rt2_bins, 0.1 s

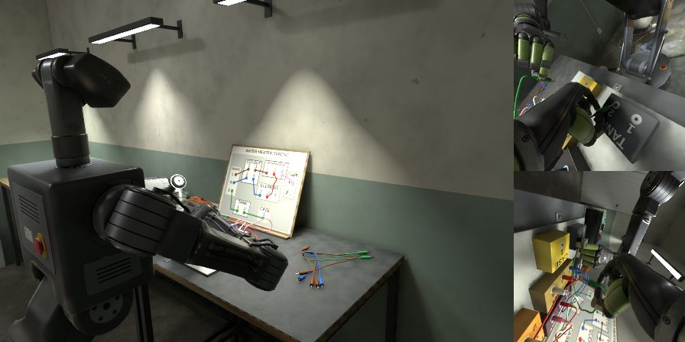R 485 197 140, 83 35 -43, -34 94 10, 3, tips 17 31 106, 19 54 108, 7 45 63, -10 43 56, -22 41 51. L 463 320 42, -2 1 -100, 44 90 -1, 0, tips 18 -37 105, 19 -59 107, 6 -44 65, -10 -41 58, -21 -40 53. Base. Camera -227 -735 564, 72 67 -21, 68 -74 -4

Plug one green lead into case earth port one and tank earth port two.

0 128 128 128 128 128 128 255 128 128 128 128 128 128 128 128 128 128 128 128 128 128 128 128 128 132 126 125 128 255 128 126 127 128 129 127 128 127 128 128 128 128 128 128 128 128 128 128
